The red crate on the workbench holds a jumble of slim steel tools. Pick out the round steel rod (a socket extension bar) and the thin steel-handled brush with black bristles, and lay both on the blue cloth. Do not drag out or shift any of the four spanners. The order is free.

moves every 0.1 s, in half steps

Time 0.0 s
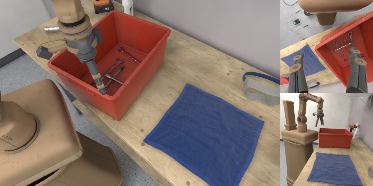C555 R467583326500600500452500588106t500437622i510562623m490562623e421517301

R502500498
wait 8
R504500500
R506502506500506500500t500506500i500494500m500494500
R508504514500512500500t500512500i500489500m500489500
R510508522500520500500t500511500i500489500m500489500
R512512530500528500500t500509499i500490499m500490499
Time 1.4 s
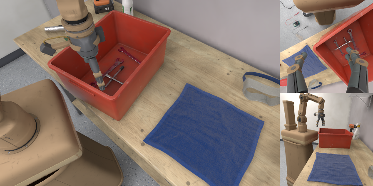C555 R468583328500600500458500591094t500445623i510554624m490554624e423518302

R514516538502532500500t500507499i500490498m500490498
R516520542502534500500t500506500i500489495m500489495
R514524544502536500500t500506499i500487489m500487489
R514526546502536500500t500506497i500487488m500487488
R513530548502536500500t500507493i500489491m500489491
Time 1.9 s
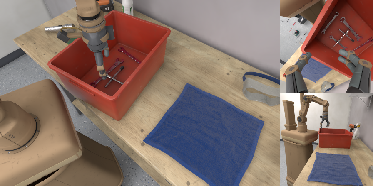C555 R472589341500600500491500600061t500457621i510533614m490533614e430521310

R511536548502536500500t500508490i500490495m500490495
R509542548500536500500t500511489i500491498m500491498
R509550548500536500500t500510492i500494499m500494499
R507560548502536500500t500508496i500495500m500495500
R503570548502534500500t500506499i500495500m500495500
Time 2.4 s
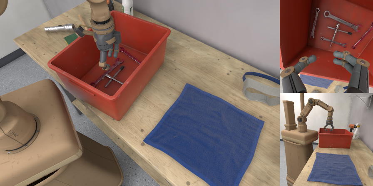C555 R473602354500600499526501597035t500472608i510521609m490521609e437528320

R500582544502532498500t500505500
R498590536502530498500t500508500i500497500m500497500
R496584524502524500500t500506500
R494572514502518500500
R496552506502512500500t500499500
